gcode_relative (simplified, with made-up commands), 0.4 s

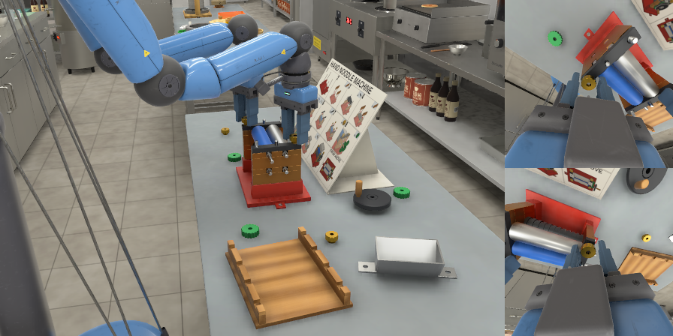R 556 -130 162, 0 0 -100, 31 -95 0, 36. L 499 41 161, 0 0 -100, 32 -95 0, 35. Base. Camera 64 -1124 600, 32 85 -42, 93 -37 -4

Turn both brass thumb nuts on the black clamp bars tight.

T1 G91 G1 X-0.1 Y-0.5 Z0.4 A-0.4 B0.0 C49.9 S35.7
T2 G91 G1 X-0.4 Y0.3 Z0.0 A0.1 B0.0 C49.9 S35.4
